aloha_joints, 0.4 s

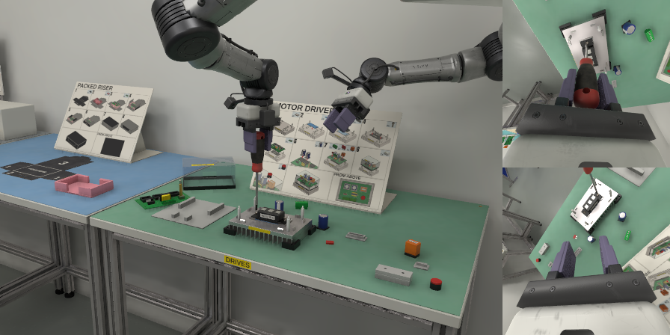R joints 36 32 -68 95 -99 50 -34, 427 -25 1107, -6 72 -69, 96 -14 -23, 42. L joints 51 39 -85 95 57 -74 -116, 456 192 1069, -1 1 -100, 7 -100 -1, 33. Torso joints 690. Base. Camera -543 782 1349, 83 -48 -28, -49 -87 1
[0.882, 0.674, -1.487, 1.659, 0.998, -1.291, -2.026, 0.35, 0.632, 0.555, -1.192, 1.665, -1.736, 0.873, -0.596, 0.44, 0.690, 0.000, 0.000, 0.000]

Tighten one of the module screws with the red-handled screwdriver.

[0.761, 0.656, -1.311, 1.659, 0.928, -1.376, -1.159, 0.21, 0.631, 0.555, -1.192, 1.665, -1.736, 0.872, -0.597, 0.44, 0.690, 0.000, 0.000, 0.000]
